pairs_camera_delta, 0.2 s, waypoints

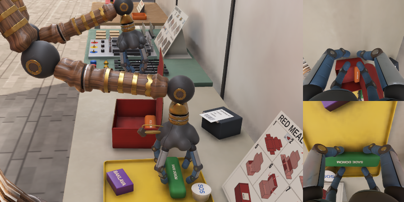R 76 224 1152, -3 91 41, 65 -29 70, 87, tips 0 -53 179, 53 0 179, 0 54 178, -54 0 179. L -65 -139 1598, 18 90 40, 68 -41 60, 36, tips 0 28 179, 28 0 179, 0 -28 179, -28 0 179. Base. Camera 705, 3 -91 -41

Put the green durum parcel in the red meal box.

R: position x=+0 y=+2 z=-2 grip=-5 thumb thumb_x=+0 thumb_y=+4 thumb_z=+0 index index_x=-4 index_y=+0 index_z=+0 middle middle_x=+0 middle_y=-3 middle_z=+0 ring ring_x=+3 ring_y=+0 ring_z=+0 | L: position x=+0 y=+0 z=+0 rotation rx=+0.0 ry=-0.1 rz=+0.1 grip=+1 thumb thumb_x=+0 thumb_y=+0 thumb_z=+0 index index_x=+0 index_y=+0 index_z=+0 middle middle_x=+0 middle_y=+0 middle_z=+0 ring ring_x=+0 ring_y=+0 ring_z=+0 | base forward=+0 left=+0 turn_left=+0.0
